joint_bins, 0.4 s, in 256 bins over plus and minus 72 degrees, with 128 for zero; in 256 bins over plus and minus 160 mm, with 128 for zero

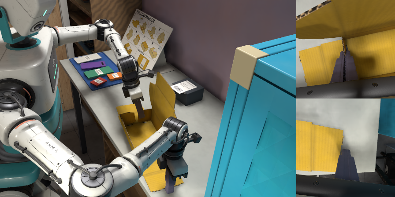R joints 74 51 -82 93 79 -87 34, 488 -293 12, 0 -2 -100, 13 -99 2, 0. L joints 87 28 -96 109 71 -83 86, 457 84 46, 23 2 -97, 7 -100 -1, 2. Torso joints 326. Base. Camera 286 -852 780, 17 81 -56, 98 -19 2

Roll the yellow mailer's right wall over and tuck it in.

128 127 128 129 128 127 130 0 128 128 128 128 128 128 128 0 128 128 128 128
